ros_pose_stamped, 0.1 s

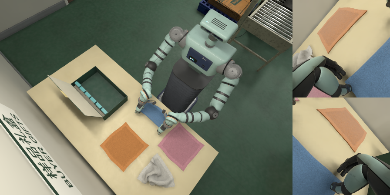R 585 -108 38, -26 1 -97, 96 -5 -26, 27, tips 13 20 104, 18 59 105, 3 59 105. L 594 105 36, -26 1 -97, -96 4 26, 24, tips 13 -21 104, 18 -58 105, 3 -57 105. Base. Camera 949 142 1257, -35 -22 -91, -65 75 7
right_pose: {position: {x: 0.5845, y: -0.1083, z: 0.0375}, orientation: {x: -0.718, y: -0.683, z: 0.092, w: 0.094}}
right_gripper: {position: 0.0265}
right_thumb: {thumb_x: 0.0125, thumb_y: 0.0198, thumb_z: 0.1044}
right_index: {index_x: 0.0176, index_y: 0.0589, index_z: 0.1049}
right_middle: {middle_x: 0.0032, middle_y: 0.0589, middle_z: 0.1050}
left_pose: {position: {x: 0.5939, y: 0.1054, z: 0.0363}, orientation: {x: 0.687, y: -0.715, z: -0.094, w: 0.091}}
left_gripper: {position: 0.0237}
left_thumb: {thumb_x: 0.0127, thumb_y: -0.0211, thumb_z: 0.1043}
left_index: {index_x: 0.0176, index_y: -0.0575, index_z: 0.1053}
left_middle: {middle_x: 0.0032, middle_y: -0.0574, middle_z: 0.1050}
base: {forward: 0.0000, left: 0.0000, turn_left: 0.000}

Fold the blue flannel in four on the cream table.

right_pose: {position: {x: 0.5886, y: -0.1074, z: 0.0456}, orientation: {x: -0.705, y: -0.698, z: 0.089, w: 0.088}}
right_gripper: {position: 0.0332}
right_thumb: {thumb_x: 0.0126, thumb_y: 0.0164, thumb_z: 0.1044}
right_index: {index_x: 0.0176, index_y: 0.0621, index_z: 0.1049}
right_middle: {middle_x: 0.0032, middle_y: 0.0622, middle_z: 0.1050}
left_pose: {position: {x: 0.5961, y: 0.1041, z: 0.0443}, orientation: {x: 0.673, y: -0.729, z: -0.092, w: 0.087}}
left_gripper: {position: 0.0325}
left_thumb: {thumb_x: 0.0127, thumb_y: -0.0181, thumb_z: 0.1043}
left_index: {index_x: 0.0176, index_y: -0.0613, index_z: 0.1053}
left_middle: {middle_x: 0.0032, middle_y: -0.0609, middle_z: 0.1050}
